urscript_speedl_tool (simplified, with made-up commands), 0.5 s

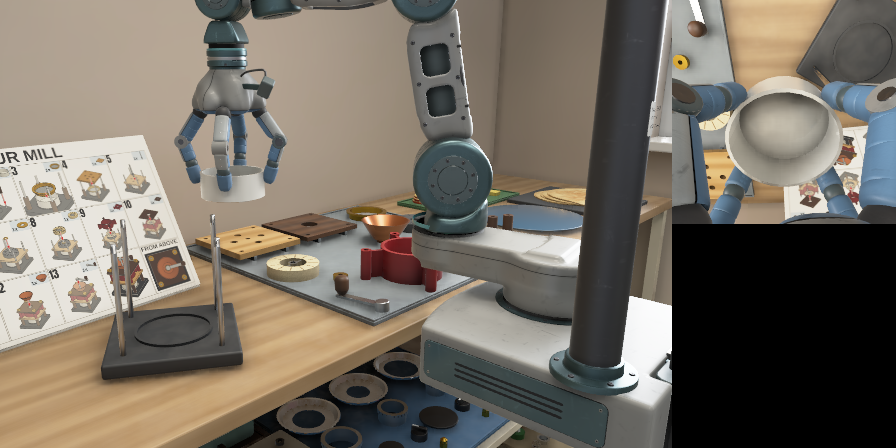R -162 168 946, 0 100 0, -100 0 4, 93, tips 0 -56 157, 56 0 157, 0 57 157, -56 0 157. Base. Camera 397, 0 26 97, 100 0 0

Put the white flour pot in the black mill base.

speedl(in_tool([0.202, 0.097, -0.009, 0.01, 0.00, 0.17]), a=5)
rq_move(130)
set_thumb([0.000, 0.000, 0.000])
set_index([0.000, 0.000, 0.000])
set_middle([0.000, 0.000, 0.000])
set_ring([0.000, 0.000, 0.000])
set_base([0.000, 0.000, 0.000])
